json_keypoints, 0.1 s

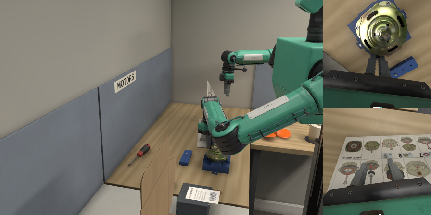R 267 -512 1071, 0 1 -100, 0 100 1, 50. L 416 -128 916, -4 8 -100, 87 49 1, 8. Base. Camera 660 1187 1563, -1 -95 -32, -100 1 0
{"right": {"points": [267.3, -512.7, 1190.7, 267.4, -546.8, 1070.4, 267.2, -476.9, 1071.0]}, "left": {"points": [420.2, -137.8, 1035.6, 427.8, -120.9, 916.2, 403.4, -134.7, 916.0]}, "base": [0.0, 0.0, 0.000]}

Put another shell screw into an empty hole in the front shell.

{"right": {"points": [266.6, -511.1, 1191.6, 266.8, -545.4, 1071.4, 266.6, -475.5, 1071.8]}, "left": {"points": [419.4, -136.6, 1035.8, 426.0, -120.8, 916.4, 403.9, -133.2, 916.2]}, "base": [0.0, -0.1, 0.000]}
